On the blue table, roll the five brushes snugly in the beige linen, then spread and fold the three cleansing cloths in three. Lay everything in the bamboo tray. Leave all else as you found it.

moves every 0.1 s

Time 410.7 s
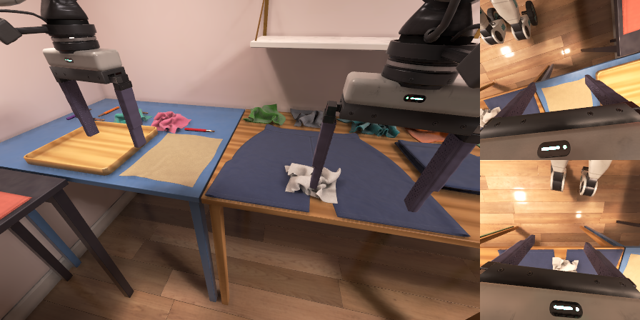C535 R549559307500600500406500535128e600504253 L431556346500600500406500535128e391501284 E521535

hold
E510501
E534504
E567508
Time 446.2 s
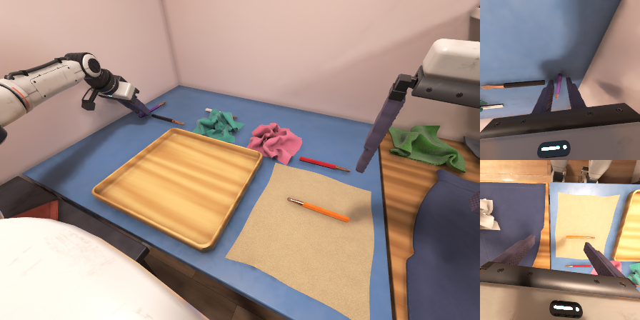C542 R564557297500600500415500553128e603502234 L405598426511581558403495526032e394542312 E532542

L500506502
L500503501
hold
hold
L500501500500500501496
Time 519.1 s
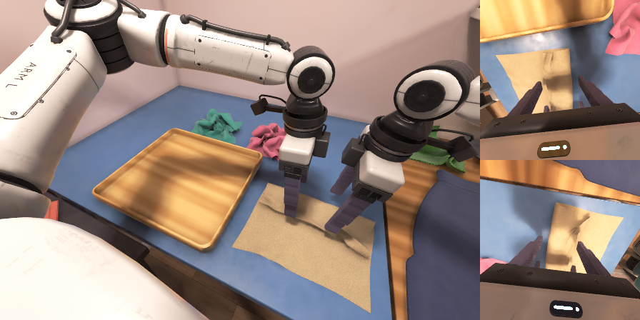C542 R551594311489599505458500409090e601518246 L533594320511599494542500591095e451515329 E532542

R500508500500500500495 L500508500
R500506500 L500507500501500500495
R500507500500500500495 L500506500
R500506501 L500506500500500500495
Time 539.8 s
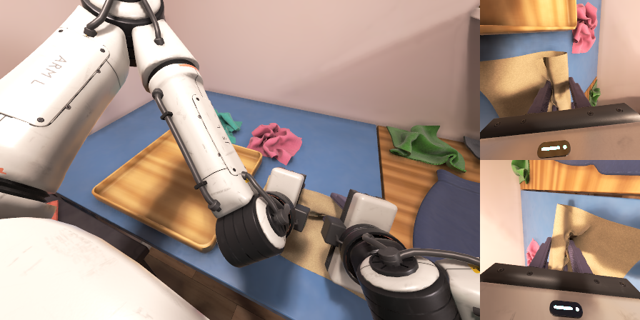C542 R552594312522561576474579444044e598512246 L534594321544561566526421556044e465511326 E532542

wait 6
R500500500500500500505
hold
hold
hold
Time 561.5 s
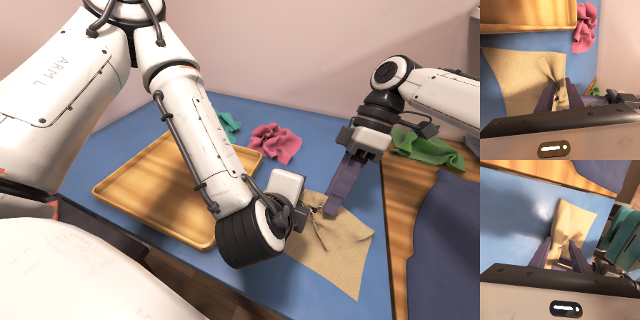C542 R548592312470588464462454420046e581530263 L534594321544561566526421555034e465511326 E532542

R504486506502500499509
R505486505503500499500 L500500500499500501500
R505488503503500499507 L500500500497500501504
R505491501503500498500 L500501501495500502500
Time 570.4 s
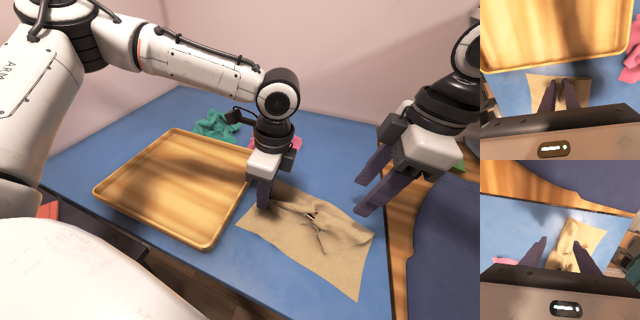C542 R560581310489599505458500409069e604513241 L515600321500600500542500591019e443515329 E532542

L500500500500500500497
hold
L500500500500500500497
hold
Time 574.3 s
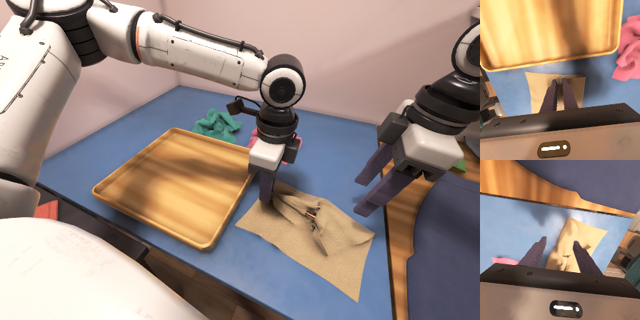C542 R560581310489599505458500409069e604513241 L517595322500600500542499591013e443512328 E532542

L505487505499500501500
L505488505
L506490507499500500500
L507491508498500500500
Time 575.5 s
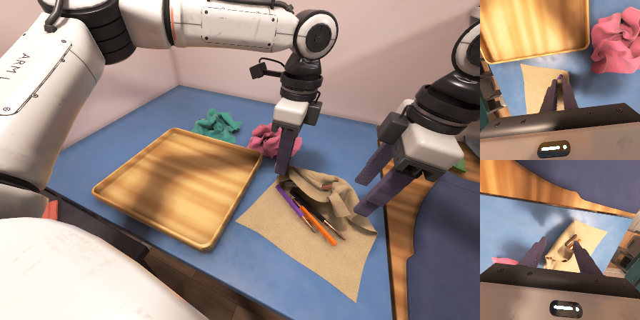C542 R560581310489599505458500409069e604513241 L525584332497600493542508590013e453511328 E532542

hold
hold
hold
hold
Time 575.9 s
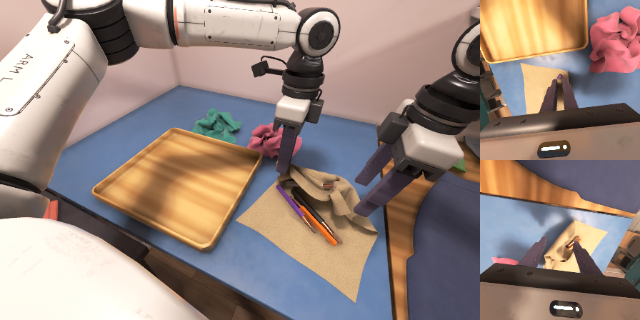C542 R560581310489599505458500409069e604513241 L526583332496600492542508590013e454511328 E532542

hold
hold
hold
L501498502
L502496503499500500500
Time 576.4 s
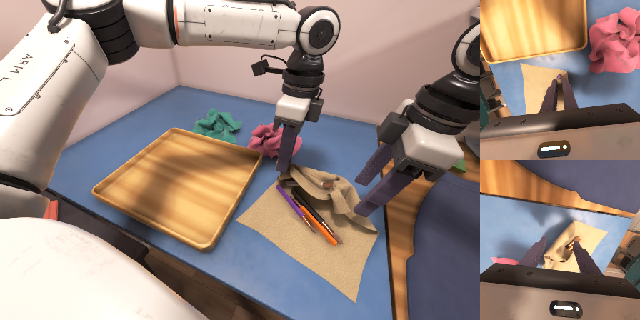C542 R560581310489599505458500409069e604513241 L526583333496600492542509590013e454511328 E532542

L503495504e505496498
L504493505499500500500
L504491506499500501500
L504491507499500501500
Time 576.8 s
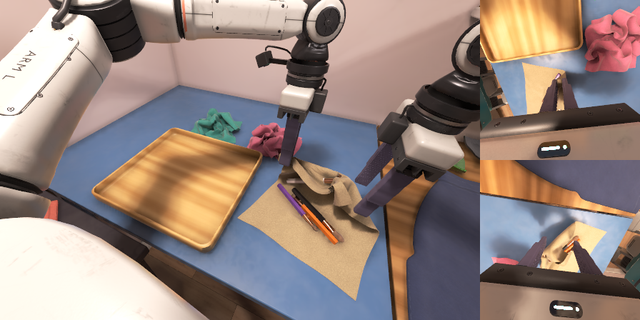C542 R560581310489599505458500409069e604513241 L528580335495599490542511590013e457510327 E532542

L505491507
L505491506499500500500
L504491507
L504491507499500500500
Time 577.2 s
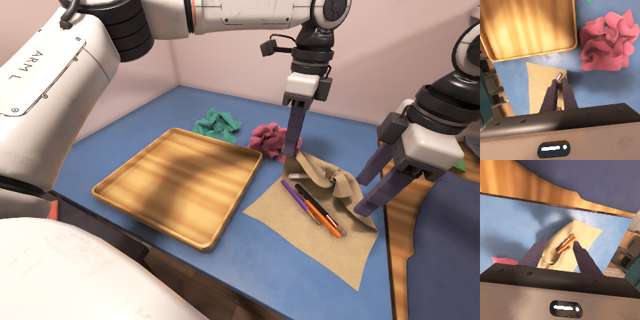C542 R560581310489599505458500409069e604513241 L530575338495599489542512590013e460510326 E532542

L504492506499500501500
L504493506
L503494505
L502495503500500500500
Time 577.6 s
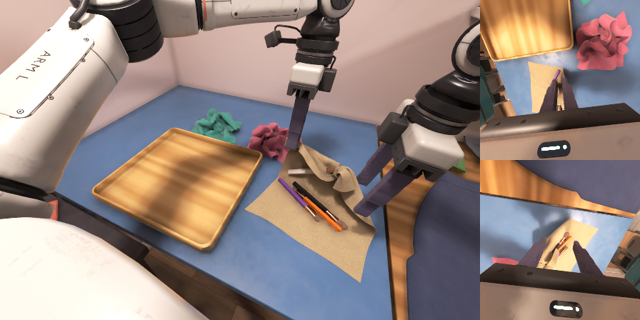C542 R560581310489599505458500409069e604513241 L531573341494599488542513590013e464510325 E532542

L501497502
hold
hold
hold
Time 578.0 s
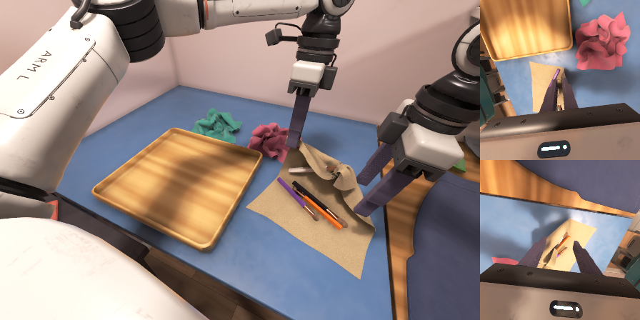C542 R560581310489599505458500409069e604513241 L531572341494599488542513590013e464510325 E532542

hold
hold
L500500500499500500500
hold
hold
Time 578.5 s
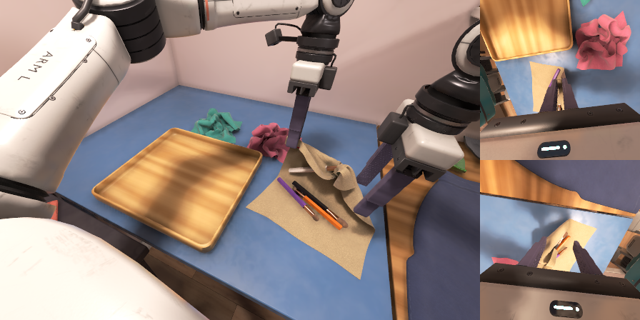C542 R560581310489599505458500409069e604513241 L531572341494599487542514590013e464510325 E532542

hold
L501501501
L502503503
L504506504501500499500
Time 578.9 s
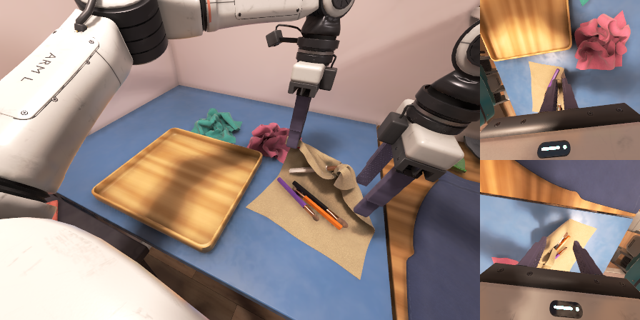C542 R560581310489599505458500409069e604513241 L532573342494599487542514590013e465511325 E532542

L505507505
L505508506501500500500
L506509507502500500500
L506509507502500499500
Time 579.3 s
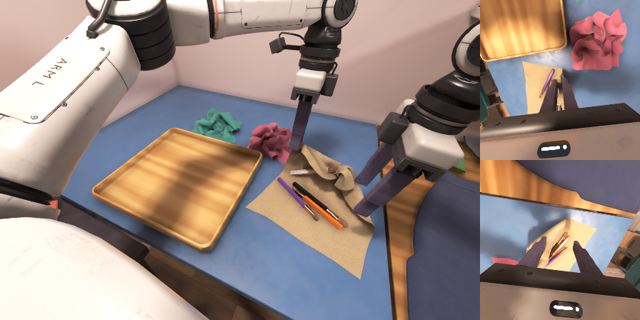C542 R560581310489599505458500409069e604513241 L534577344494599489542512590013e467512326 E532542

L506508507
L506509508501500499500e506502499
L506509507
L506508507502500499500
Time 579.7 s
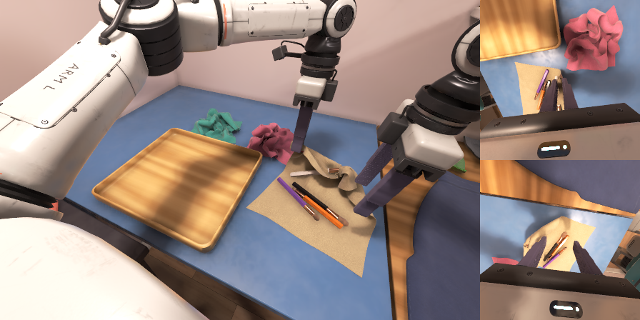C542 R560581310489599505458500409069e604513241 L537581348496599491542510590013e470514325 E532542

L506509507
L506509507501499499500
L506510506502500499500
L505510506502500499500
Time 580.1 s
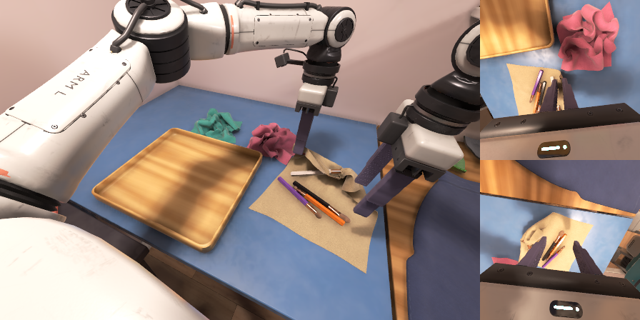C542 R560581310489599505458500409069e604513241 L540585351497600493542507590013e473517325 E532542

L505510506502500499500
L505510506502500499500
L505510506502500499500
L505510506502500499500
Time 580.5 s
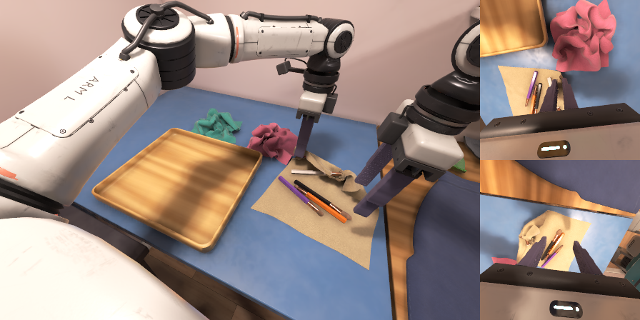C542 R560581310489599505458500409069e604513241 L542590353498600496542505591013e474519326 E532542

L505511506502500499500
L505511506502500499500
L505510505502500499500
L504509505
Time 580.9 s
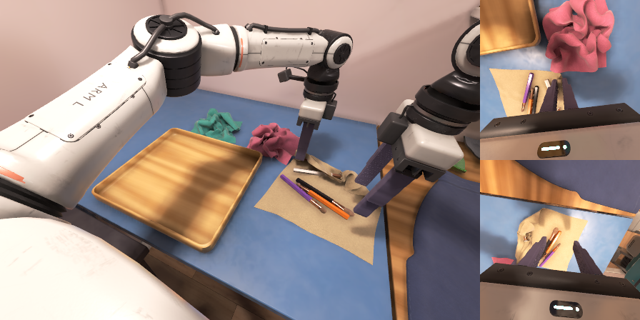C542 R560581310489599505458500409069e604513241 L544594356499600499542502591013e476522326 E532542

L504508505501499499500
L503507504501500499500
L502505502501500499500
hold
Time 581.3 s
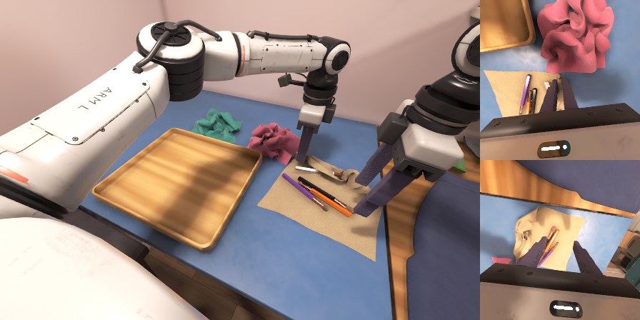C542 R560581310489599505458500409069e604513241 L545597357500600500542500591013e477524326 E532542

L500501501
hold
hold
hold
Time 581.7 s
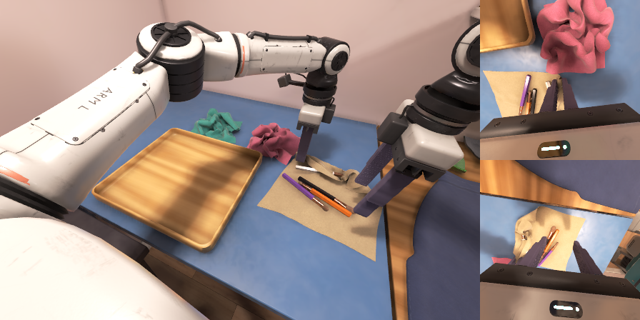C542 R560581310489599505458500409069e604513241 L545597357500600500542500591013e477524326 E532542

hold
R502501503
R504501507499500499496
R507502511499500498500e492498508
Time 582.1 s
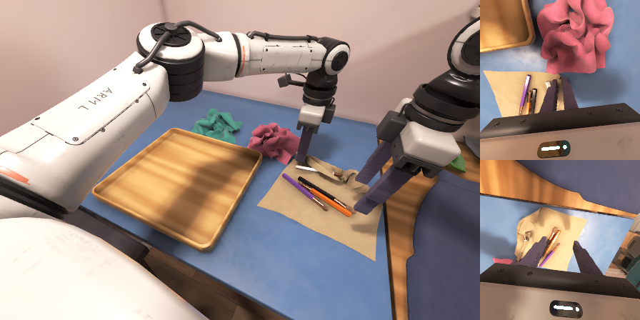C542 R561581312490599504458499409069e603513242 L545597357500600500542500591013e477524326 E532542

R510502515499500498495
R512502518499500497500
R512503518499500497500
R513502519500500497495 L500500500
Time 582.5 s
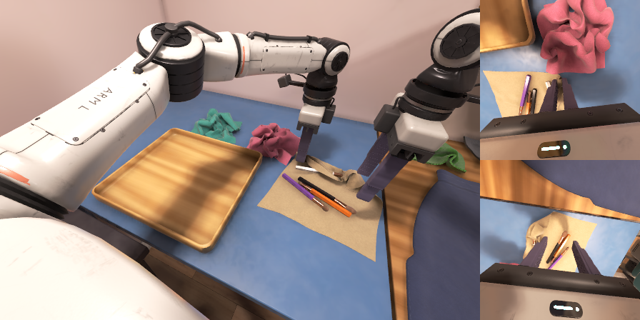C542 R567582320493600502458499409059e599515247 L545597357500600500542500591013e477524326 E532542

R513502519500500497500
R513503519499500497495
R513503519499500497500
R512502518499500497497
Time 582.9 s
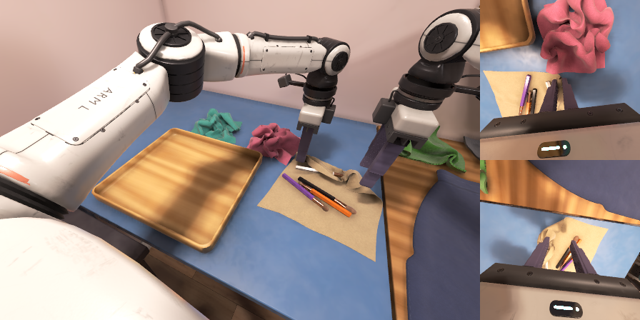C542 R572583328497600501458499409051e592518253 L545597357500600500542500591013e477524326 E532542

R510502516500500497496
R508502512500500498500
R506501508
R503500504500500499500
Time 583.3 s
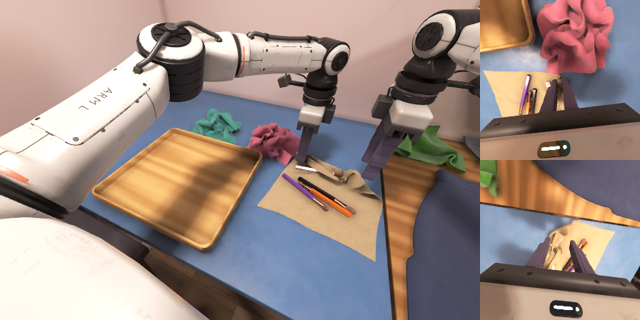C542 R576584333499600500458499409050e586520258 L545597357500600500542500591013e477524326 E532542

R501500502
hold
hold
hold
R500502500
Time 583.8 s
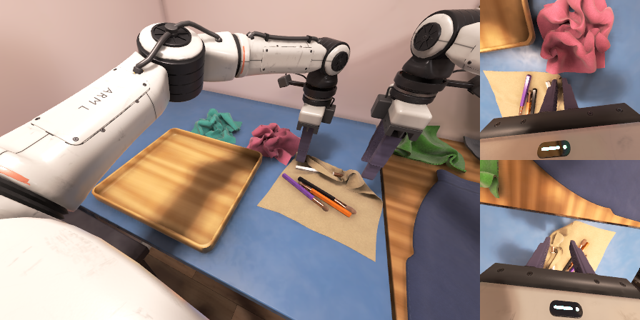C542 R576584333500600500458500409050e585521259 L545597357500600500542500591013e477524326 E532542

R501504500
R501507500e500499500
R501509500
R501509501
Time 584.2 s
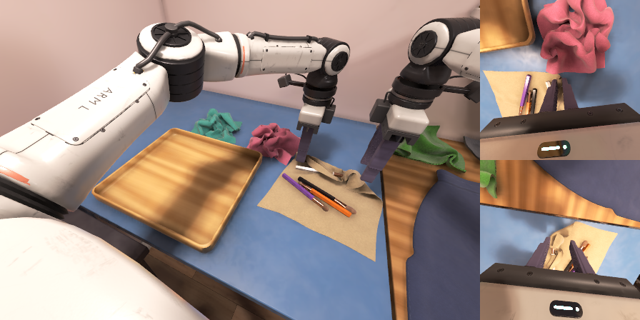C542 R576587333500600500458500409050e585521258 L545597357500600500542500591013e477524326 E532542

R502510501
R502511500
R502512500
R502511501
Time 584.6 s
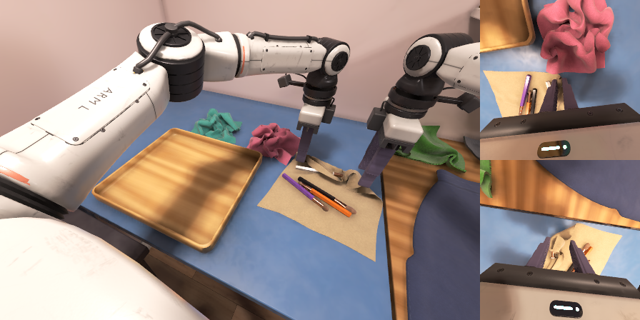C542 R577592333500600500458500409050e586523259 L545597357500600500542500591013e477524326 E532542

R502511501
R501510500
R501509500
R501507500
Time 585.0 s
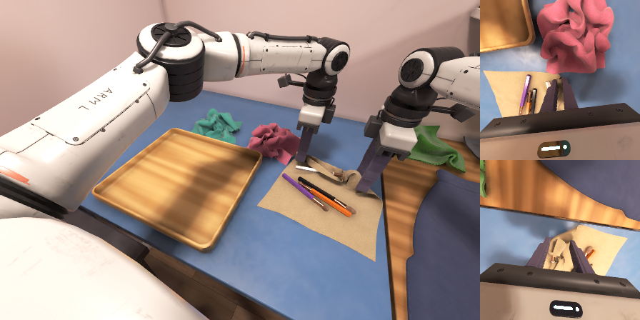C542 R577596333500600500458500409050e587526259 L545597357500600500542500591013e477524326 E532542

R501505500
hold
R500501500
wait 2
R500500500500500500493
hold
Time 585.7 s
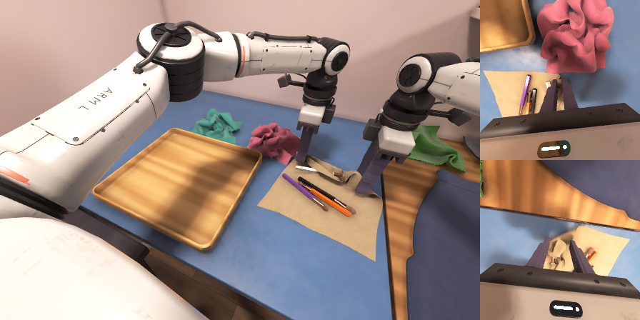C542 R577598333500600500458500409050e587526259 L545597357500600500542500591013e477524326 E532542

hold
R500500500500500500504
R500500500500500500493
hold
hold
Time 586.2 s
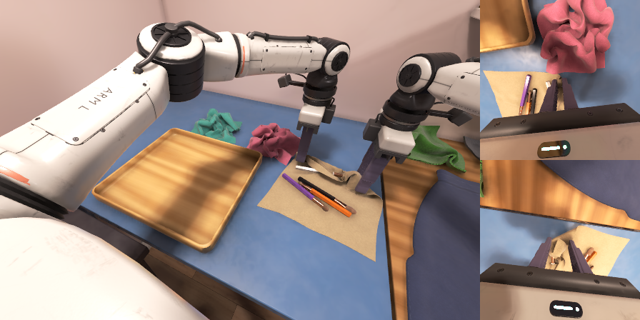C542 R577598333500600500458500409044e587526259 L545597357500600500542500591013e477524326 E532542

R501500500500500500504
R501500500500500500493
R500500500
R500500500500500500493
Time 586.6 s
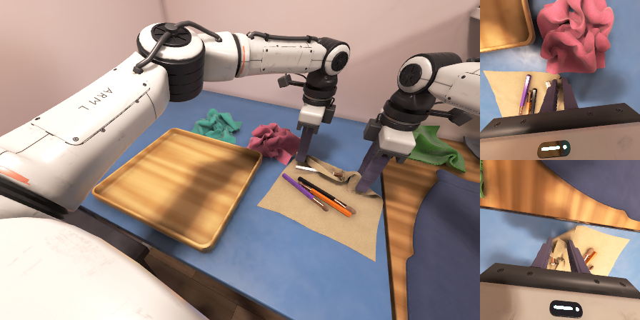C542 R578597333500600500458500409038e587526259 L545597357500600500542500591013e477524326 E532542

hold
R500500500500500500493
hold
R500500500500500500493
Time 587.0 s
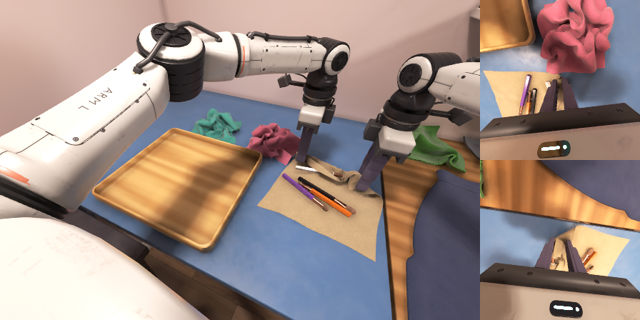C542 R578597333500600500458500409022e587526259 L545597357500600500542500591013e477524326 E532542

R500500500500500500493
hold
hold
R500500500500500500493
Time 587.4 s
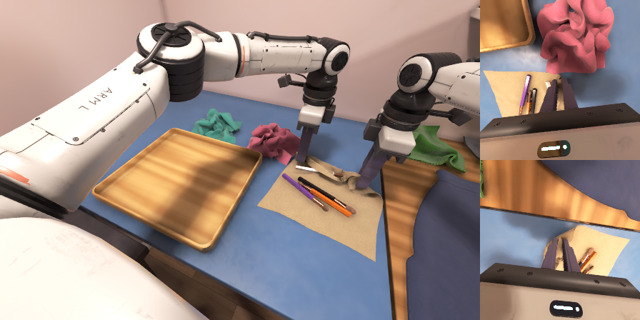C542 R578597333500600500458500409015e587526259 L545597357500600500542500591013e477524326 E532542

R500500500500500500495
hold
R500500500500500500495
hold
R500500500500500500497
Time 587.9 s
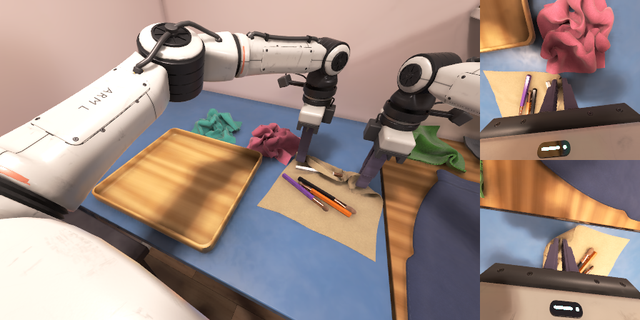C542 R578597333500600500458500409009e587526259 L545597357500600500542500591013e477524326 E532542

hold
R500500500500500500497
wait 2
R500500500500500500504
hold
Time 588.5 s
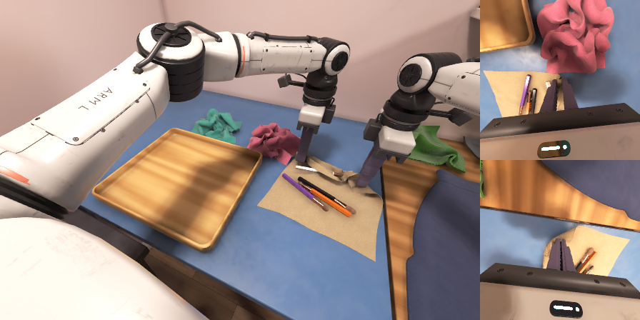C542 R578597333500600500458500409002e587526259 L545597357500600500542500591013e477524326 E532542

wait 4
R501499500 L500499500
R502498501 L500498500
R503496501 L500497499
R504495501 L499496499
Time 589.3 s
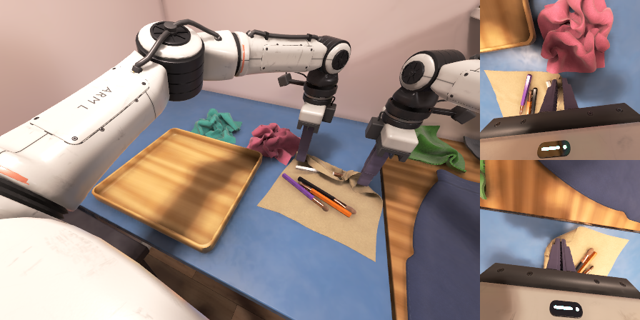C542 R579596334500600500458500409002e587526259 L545596357500600500542500591013e477524326 E532542

R505494501 L499496499
R505494501 L499496499
R506494501 L499496499e501494499
R506494500 L499495500
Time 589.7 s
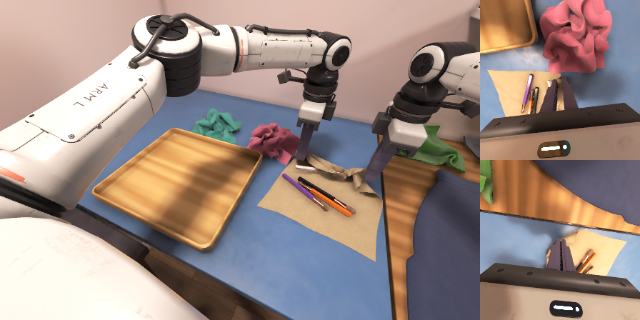C542 R581594334500600500458500409002e586526259 L544594357500600500542500591013e476522326 E532542

R506495500
R507497499 L499499499
R508498498
R509498498 L500499500
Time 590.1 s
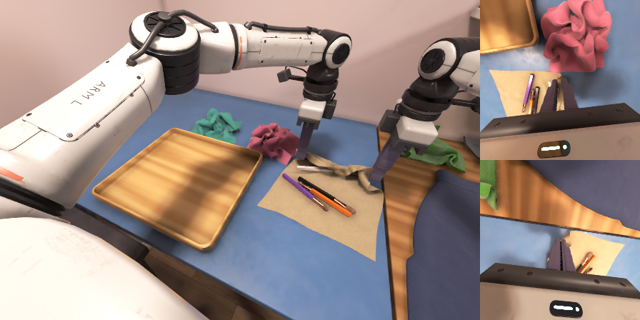C542 R584592333500600500458500409002e587525259 L544594356500600500542500591013e476521326 E532542

R508498498
R508499498
R508499498
R507499498
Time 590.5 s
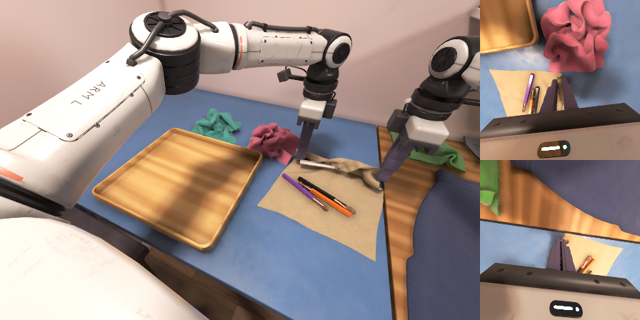C542 R588592333500600500458500409002e589525258 L544594356501600500542500591013e476521325 E532542

R505499498
R504499499
hold
hold
hold
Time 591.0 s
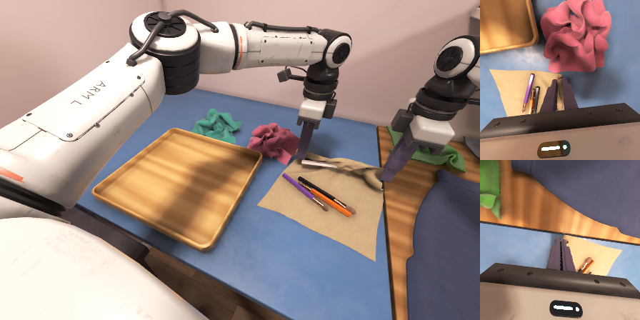C542 R589591332500600500458500409002e590525257 L544594356501600500542500591013e476521325 E532542

hold
R500499499 L499499500501500501500
R500498498501500499500 L499497499
R501496497502500499500 L499495498502500500500
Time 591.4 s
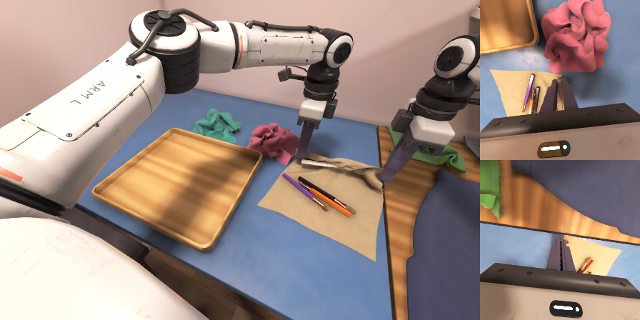C542 R589591332501600501458501409002e591524256 L544593356500600500542500591013e476521325 E532542

R501495497502500499500e507491493 L498494498502500499500
R501494497502500500500 L497493499502500499500
R501493496502500499500 L497493498502500499500
R501493496502500499500 L497492497502500499500
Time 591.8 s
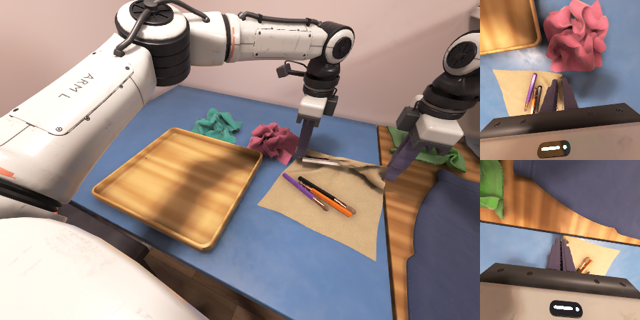C542 R589588330502600504458504409002e594521253 L543590355502600504542496591013e472518326 E532542

R501494496502500499500 L497493498502500499500
R502494497502501499500 L497494499502500499500
R501494497502500499500 L497494498502500500500
R502496497 L497494499502500500500
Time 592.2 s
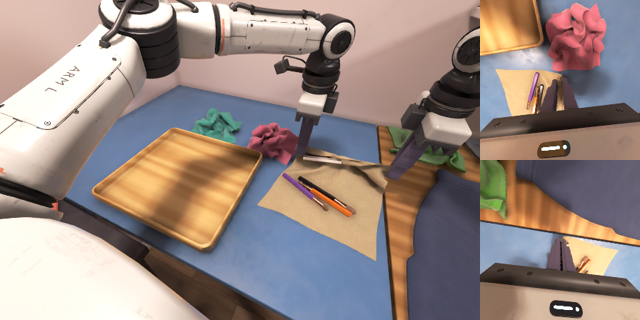C542 R589586329503600507458508409002e597518250 L543587354504600507542492590013e469515326 E532542

R502497498 L498497500
L498499501
hold
hold
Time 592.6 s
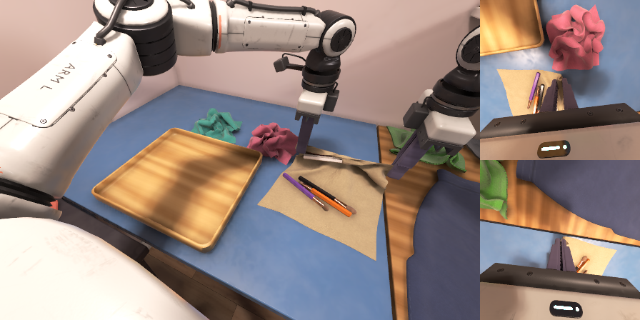C542 R589585329503600507459508409002e598518249 L542586354504600508542491590013e468514326 E532542

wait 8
R502501500 L499502501
R502503500 L499504501
R502505501 L500506501499500501500
R502506501 L500507502498500502500
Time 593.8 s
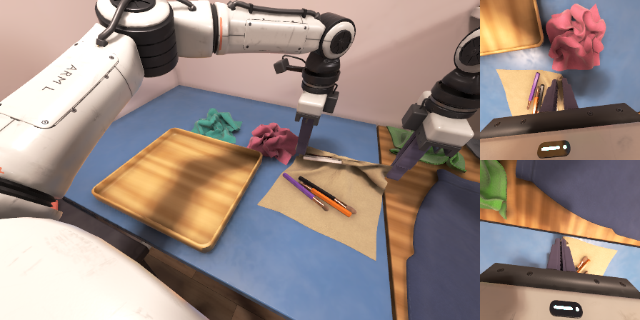C542 R589586329503600507458508409002e598519250 L543587354504600507542492590013e469515326 E532542

R502506501 L501509502
R501507502499500500500 L501509502499500501500
R501508502 L501509502498500501500
R501508502499500500500 L501510502498500501500
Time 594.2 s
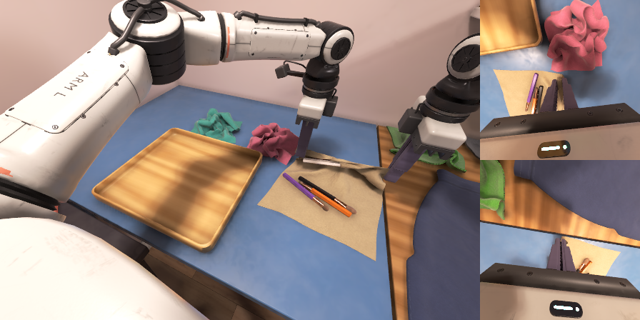C542 R590589330503600507459507409002e597520251 L543591355502600504542495591013e471518326 E532542

R501507502 L502509502498500501500
R500507501499500501500 L502508502
R500507501 L502509501499500501500
R500507502 L502508502499500501500
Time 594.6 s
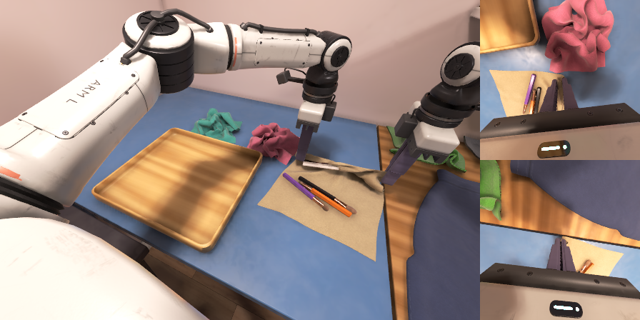C542 R590592330502600505458506409002e596523252 L544595355501600502542498591013e474521326 E532542

R500505502 L501505501499500501500
R500503501499500500500 L501503501499500501500
L500502500
L500501500e501497499
